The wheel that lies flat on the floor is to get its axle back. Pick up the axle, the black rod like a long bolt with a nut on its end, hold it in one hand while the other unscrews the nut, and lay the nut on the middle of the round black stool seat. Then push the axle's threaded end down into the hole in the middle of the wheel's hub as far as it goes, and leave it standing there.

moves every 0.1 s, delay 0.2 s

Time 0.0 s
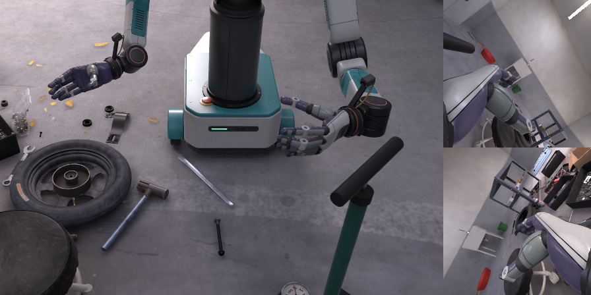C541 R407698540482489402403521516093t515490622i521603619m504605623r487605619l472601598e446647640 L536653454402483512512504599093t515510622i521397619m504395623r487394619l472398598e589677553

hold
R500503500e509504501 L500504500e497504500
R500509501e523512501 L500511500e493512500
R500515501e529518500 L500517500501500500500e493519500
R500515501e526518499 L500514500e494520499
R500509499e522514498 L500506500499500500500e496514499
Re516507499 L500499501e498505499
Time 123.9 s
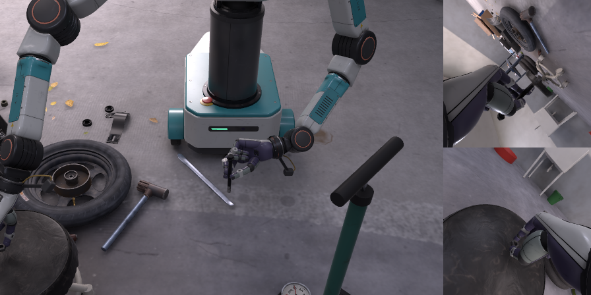C541 R384740439496600494446493416000t515537621i516564622m507533570r493529564l483531557e410646528 L514739503447502415584485447005t516463622i523441622m507444623r492471564l483469556e601683581

R500505500
hold
hold
hold
R500499501t501506499i501493499
Rt500502500i500498500
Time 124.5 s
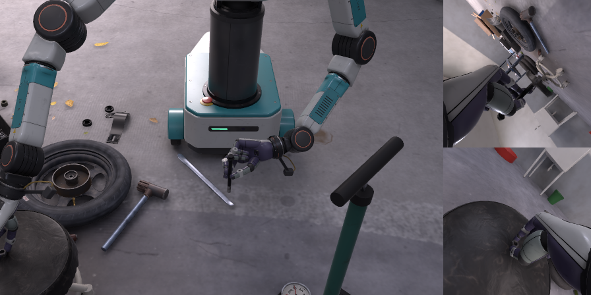C541 R384742439496600494446493416000t515537621i516564622m507533570r493529564l483531556e412648527 L514739503447502415584486447005t516463622i523441622m507444623r492471564l483469556e600683581

Rt500499500i500500499r500500499
Ri500500499r500500501
R500500500t500499500i500501500r499500500
Rt500499500r500500499
R500499500t500497500i500501500r500500499
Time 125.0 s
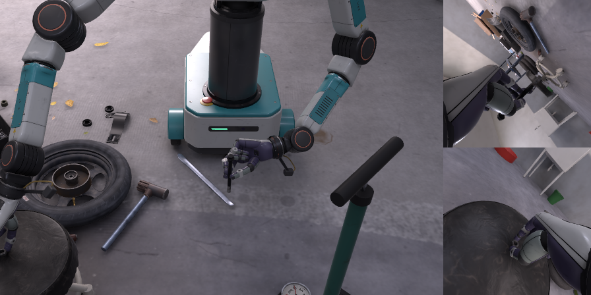C541 R384742439496600494446493416000t515536621i516567622m507533570r492529565l483531557e411647527 L514739503447502415584486447005t516463622i523441622m507444623r492471564l483469556e600684581

R501494501t500495500i500502500
R501488502
R503482504t500494500i500503500m500502505r499501504l499501504 Lt499488495m499508496
R507478506t500494500i499503500m500501510r499501506l500500508
R516475510t500495501m500500510l500500510
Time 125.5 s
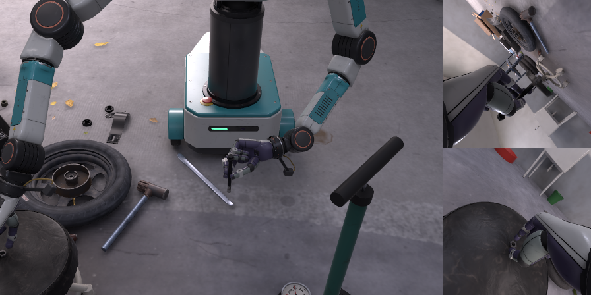C541 R385738440496600494446493416006t515530621i516569623m507533571r492529565l483531558e407645530 L514739503447502415584486447005t516463622i523441622m507444623r492471564l483469556e600684581

R526473514500499500500t500497501m499502509r500500506l500500506e478479518
R537473519501495500500i500499500r500500505l500501504
R544474522501490499500t500499500m500503504r500501503
R548475524501484499500m500501503r500501503l500501502
R549476524502480500500l500501502
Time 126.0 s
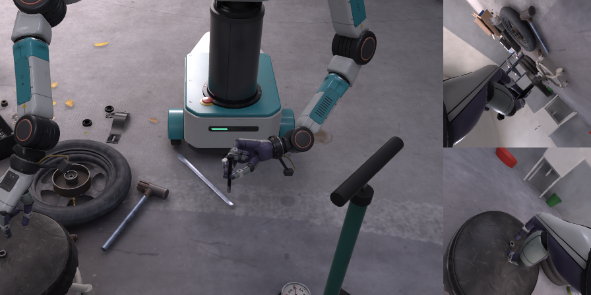C541 R398725447496600494450493413013t515525622i515571623m506535583r492530575l482532567e396634540 L514739503447502415584486447005t516463622i523441622m507444623r492471564l483469556e601684581

R549476523502479500500m500500502r499501502
R550477524502478499500l500500503
R550478524501478499500l500500501
R550479524501478500500l500500501
R551482524502478500500l500500501e497490501
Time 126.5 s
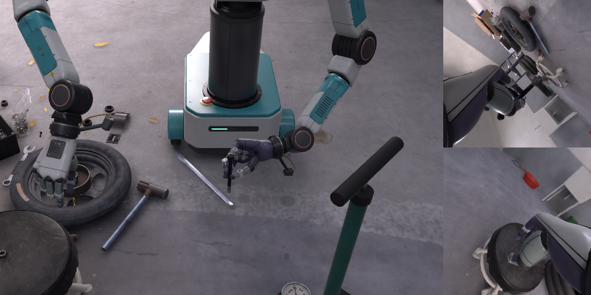C541 R425712459497600495485495401014t515525622i515570623m507536587r491531578l482532570e390626548 L514739503447502415584486447005t516463622i523441622m507444623r492471564l483469556e601684581

R552485525502478499500
R552489525502478499500
R552494526502478500500
R553498526501479500500
R553501526501479500500
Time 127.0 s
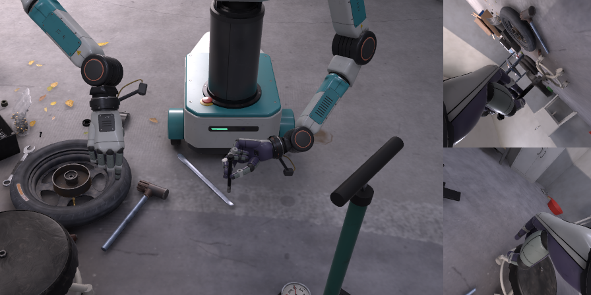C541 R456704474499600497530497405014t515525622i515570623m507536587r491531578l482532570e390624547 L514739503447502415584486447005t516463622i523441622m507444623r492471564l483469556e601684581

R552505526501479500500e511514483
R552507526501478499500
R553507526502478499500
R552508526502479500500
R548506524501481500500
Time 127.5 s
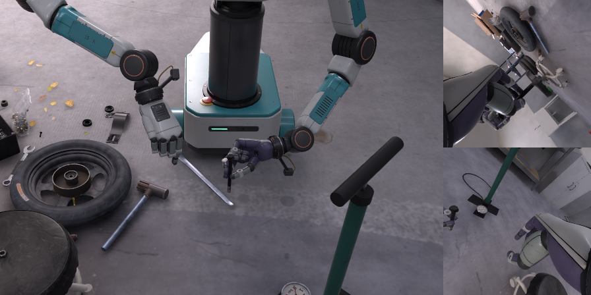C541 R485707488500600499565499424014t515525622i515570623m507536587r491531578l482532570e397633538 L514739503447502415584485447005t516463622i523441622m507444623r492471564l483469556e600683581

R543506522501483500500
R537505518501487500500e521514480
R531504515500491500500e519512483
R526503513500495500500
R522503511
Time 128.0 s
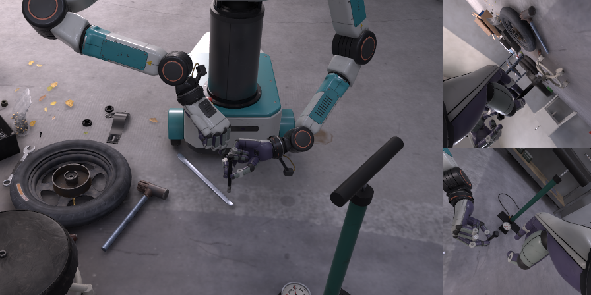C541 R506710498500600500583500444014t515525622i515570623m507536587r491531579l482532570e408643527 L514739503447502415584485447005t516463622i523441622m507444623r492471564l483469556e600683581

R513501507
R504500503
hold
hold
R500509499502506499500
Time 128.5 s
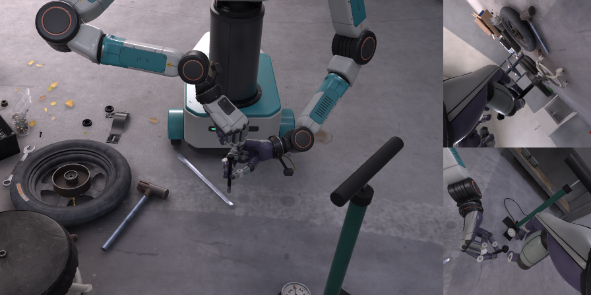C541 R513711501500600500585500447014t515525622i515570623m507536587r491531579l482532570e412647525 L514739503447502415584486447005t516463622i523441622m507444623r492471564l483469556e600683581

R500519499504512499500
R500519499503510499500
R501514500501504499500
R500511500
R500509501500500500500
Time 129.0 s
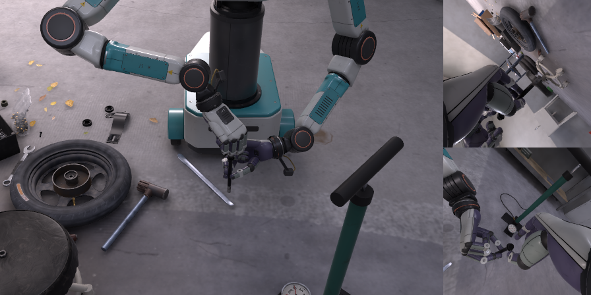C541 R513719501501600504577502437014t515525622i515570623m507536587r491531579l482532570e414652528 L514739503447502415584486447005t516463622i523441622m507444623r492471564l483469556e600683581

R500505500
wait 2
R500500501
R499500502t500502500i499503500
R499500501500501500500t500505500i499500500
Ri500499500
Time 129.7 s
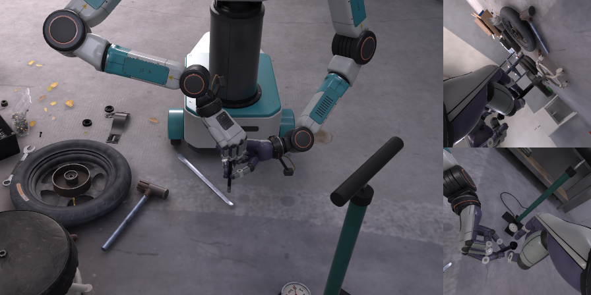C541 R513721501501600504577502437014t515525622i515571623m507536587r491531579l482532570e414653529 L514739503447502415584485447005t516463622i523441622m507444623r492471564l483469556e600683581

Rt500504500
Rt500504500i500498500
Rt500504500
Rt500504500
Rt500504500i500499500
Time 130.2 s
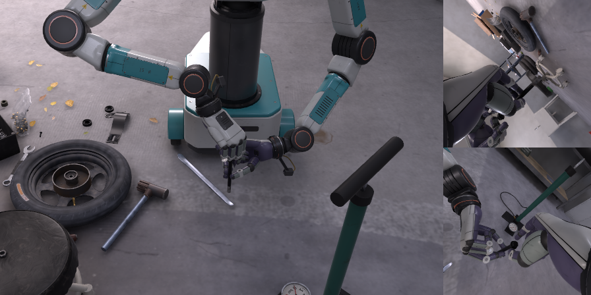C541 R513721501501600504577502436007t515531622i515570623m507536587r491531579l482532570e414653529 L514739503447502415584486447005t516463622i523441622m507444623r492471564l483469556e600683581

Rt500504500i500498500
hold
Rt500503500i500498500
Rt500498500i500498500
hold
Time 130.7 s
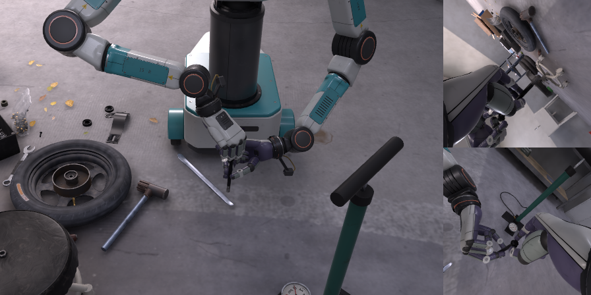C541 R513721501501600504577502436000t515536622i515567623m507536587r491531579l482532570e414653529 L514739503447502415584486447005t516463622i523441622m507445623r492471564l483469556e600683581

Ri501497500
Ri501496500
Ri501495500
Ri500499500
Rt501509497i501494499m500500499r500500498l501500500
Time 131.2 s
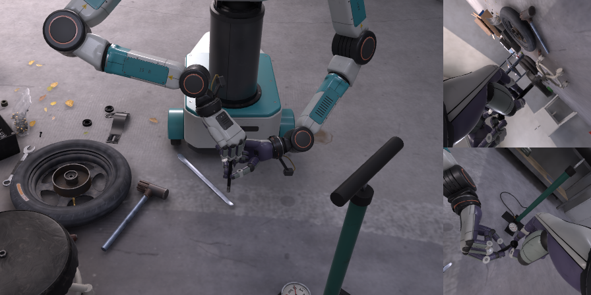C541 R513721501501600504577502436002t515533622i516564622m507536587r491531579l482532570e414653529 L514739503447502415584486447005t516463622i523441622m507444623r492471564l483469556e600683581

Rt502517494i502486497m500498496r501499496l501499496
Rt502522491i503479494l502499496
Rm500498496r500499496l502499496
Rt503523490i503480493m500498496r500499496l502500496
Rt503523491i503481494m500498496r500499496l501499496
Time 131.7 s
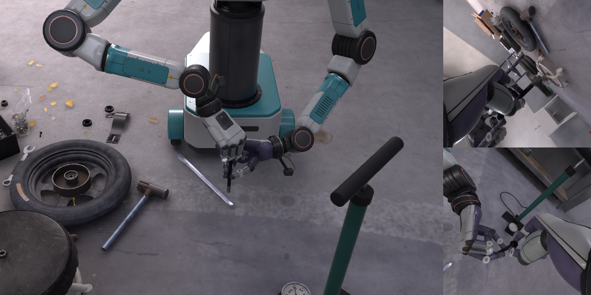C541 R513721501501600504577502436000t515535622i516561622m507534583r492531575l483531566e414653529 L514739503447502415584486447005t516463622i523441622m507444623r492471564l483469556e600683581

Rt503523490m500499496r500499496l501499496 Lt498489496m499509496
Rm500499496r500499496l500499496
Ri503479493m500499496r500499496 Lt499491497i500502499m499507497r500500499
Rm500499496r500499496l500500498 Lt500497499i500501500m499502499l500500501
Rt503521491m500500496r500499496l500501498 Lt500501500i499500500m500499500r500500499l500500499
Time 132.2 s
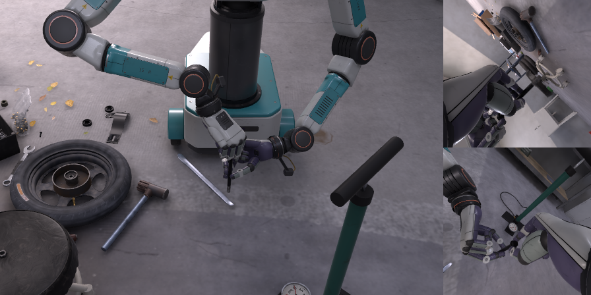C541 R513721501501600504577502436000t515536622i517562622m507532577r492529570l484530560e414653529 L514739503447502415584486447005t515463622i523441622m507444623r492471564l483469556e600683581

Li500499500r500500499l501500500
Rm500500497r500500497 Lt500501500m500499500r499500500l501500500
Lt500501500i500499500m500499500r499500500l500500501
Rt505521491m500501498r500501497 Lt500503500i500497501m500497500r499500500
Lt500506500i500493501m500492500r500500503l500500505
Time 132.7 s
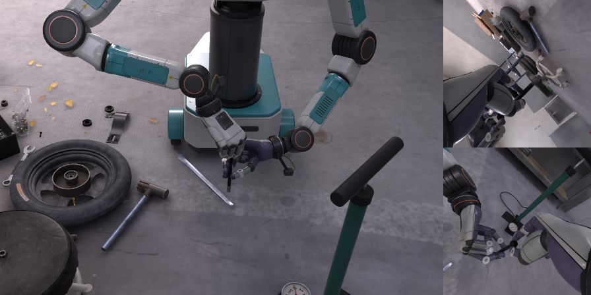C541 R513721501501600504577502436000t514536622i519562622m507532572r492528566l483531557e414653529 L514739503447502415584486447009t516465622i523440622m507443623r492472565l483470556e600683581

Lt500509500i501488501m500489500r500500505
Li501492500r500498508l500499509
Rt506522491 Li500497500r500498506l500499506
Li500502499r500499504
Lr500499503l500499502
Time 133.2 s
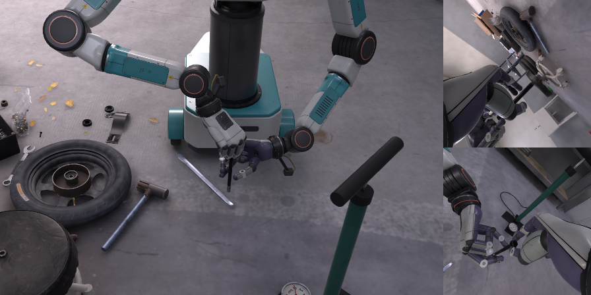C541 R513721501501600504577502436000t515536622i519562622m507533570r492529564l483531557e415653529 L514739503447502415584486447029t515474622i524429624m507431623r492471572l482469563e600683581

Lr500499503l500499502
Li500499500m499499500r500499503l500499505
L503499504t500504499i500496500m499496499
L506499509t500506499i500494500m500494499
L508500513t500505500
